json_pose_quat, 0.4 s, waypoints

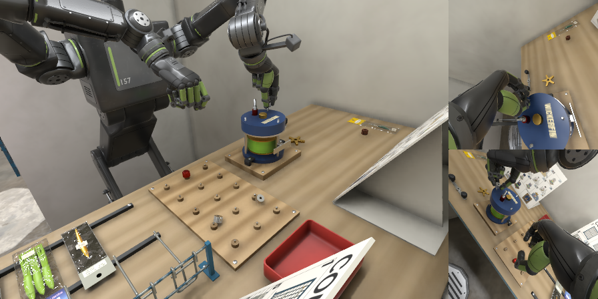R 384 -7 174, -1 0 -100, 91 42 0, 13, tips 18 27 106, 18 67 108, 6 43 74, -10 40 66, -22 39 60. L 467 202 157, 0 0 -100, 33 -94 0, 8, tips 15 -35 124, 23 -56 124, 6 -58 124, -10 -43 56, -22 -42 51. Base. Camera 920 -343 408, -67 55 -49, 66 75 -7
{"right": {"position": [0.384, -0.007, 0.174], "rotation": [0.004, -0.538, -0.843, 0.000], "gripper": 0.013, "thumb": [0.018, 0.027, 0.106], "index": [0.018, 0.067, 0.108], "middle": [0.006, 0.043, 0.074], "ring": [-0.010, 0.040, 0.066], "little": [-0.022, 0.039, 0.060]}, "left": {"position": [0.467, 0.202, 0.157], "rotation": [0.002, -0.986, -0.170, -0.002], "gripper": 0.008, "thumb": [0.015, -0.035, 0.124], "index": [0.023, -0.056, 0.124], "middle": [0.006, -0.058, 0.124], "ring": [-0.010, -0.043, 0.056], "little": [-0.022, -0.042, 0.051]}, "base": [0.000, 0.000, 0.000]}

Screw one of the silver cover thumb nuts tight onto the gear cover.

{"right": {"position": [0.384, -0.007, 0.173], "rotation": [0.004, -0.535, -0.845, 0.000], "gripper": 0.014, "thumb": [0.018, 0.026, 0.106], "index": [0.017, 0.068, 0.108], "middle": [0.006, 0.044, 0.074], "little": [-0.021, 0.039, 0.059]}, "left": {"position": [0.467, 0.202, 0.148], "gripper": 0.000, "thumb": [0.017, -0.056, 0.116], "index": [0.022, -0.047, 0.121], "middle": [0.005, -0.047, 0.119], "ring": [-0.011, -0.042, 0.056], "little": [-0.021, -0.042, 0.051]}}
